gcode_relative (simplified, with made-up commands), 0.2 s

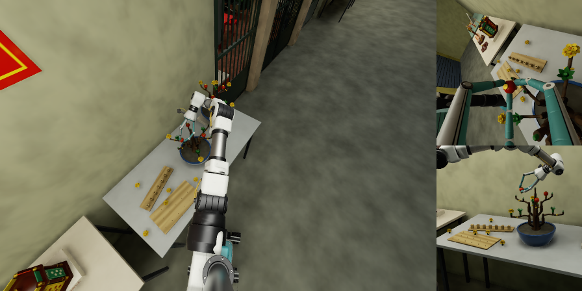R 298 -655 363, 32 71 -62, -21 -59 -78, 24, tips 0 -17 198, 16 10 199, -17 11 198. Base. Head -83 58. Camera -20 -84 1256, 6 -52 -85, -99 -12 0

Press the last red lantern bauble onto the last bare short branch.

G91 G1 X-1.7 Y-3.7 Z-3.6 A0.1 B0.4 C0.0 S9.5
M100 (thumb) 0.0 0.1 0.5
M100 (middle) 1.0 -0.7 0.0
